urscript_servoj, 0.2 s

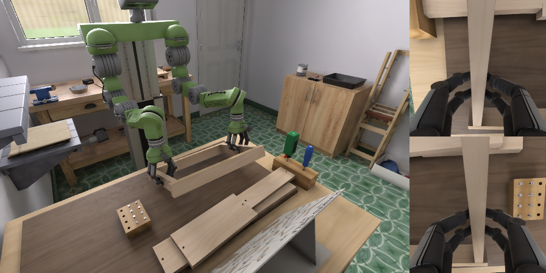R joints -2 6 67 39 44 -126 137, 615 -188 124, 18 -2 -98, -2 -100 1, 14, tips 18 -15 145, 18 16 145, -18 16 146, -18 -15 146. L joints 2 9 64 38 45 -125 131, 624 206 117, 18 -2 -98, -3 -100 1, 14, tips 18 15 146, 18 -15 146, -18 -15 146, -18 16 146. Torso joints 689. Base. Camera 1229 -412 700, -70 49 -52, 57 82 -1
servoj([-0.0287, 0.1097, 1.1652, 0.6756, 0.7593, -2.2075, 2.3944]) # right
rq_move(226) # right
set_thumb([0.018, -0.015, 0.145]) # right
set_index([0.018, 0.016, 0.145]) # right
set_middle([-0.018, 0.016, 0.146]) # right
set_ring([-0.018, -0.015, 0.146]) # right
servoj([0.0265, 0.1541, 1.1141, 0.6601, 0.7851, -2.1751, 2.2823]) # left
rq_move(226) # left
set_thumb([0.018, 0.015, 0.146]) # left
set_index([0.018, -0.015, 0.146]) # left
set_middle([-0.018, -0.015, 0.146]) # left
set_ring([-0.018, 0.016, 0.146]) # left
set_torso([0.689])
set_base([0.000, 0.000, 0.0000])

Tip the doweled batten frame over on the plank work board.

servoj([-0.0200, 0.3325, 1.0425, 0.4240, 0.8352, -2.3011, 2.4411]) # right
rq_move(255) # right
set_thumb([0.018, 0.024, 0.117]) # right
set_index([0.018, -0.036, 0.102]) # right
set_middle([-0.018, -0.036, 0.101]) # right
set_ring([-0.018, 0.036, 0.101]) # right
servoj([0.0200, 0.3566, 0.9899, 0.4443, 0.8425, -2.2904, 2.3760]) # left
rq_move(254) # left
set_thumb([0.018, -0.026, 0.118]) # left
set_index([0.018, 0.037, 0.100]) # left
set_middle([-0.018, 0.036, 0.101]) # left
set_ring([-0.018, -0.036, 0.101]) # left
set_torso([0.687])
set_base([0.000, 0.000, 0.0001])
